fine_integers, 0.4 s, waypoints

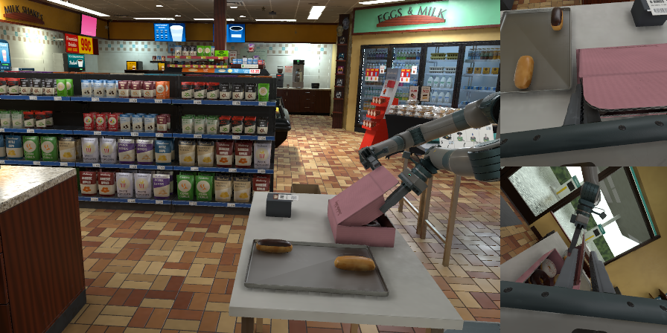R 569 -137 234, 0 100 0, 63 0 78, 24. L 605 142 145, 64 -2 -76, 5 -100 7, 2. Base. Camera 983 1612 630, 7 -97 -23, -100 -8 2
56884,-13675,23372,-6442,-18238,-18266,2429,60508,14211,14460,29057,1100,10601,228,0,0,0

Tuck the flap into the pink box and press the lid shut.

56852,-13766,23305,-6450,-18241,-18267,1429,60541,14242,14441,29064,1100,10554,445,14,5,-2
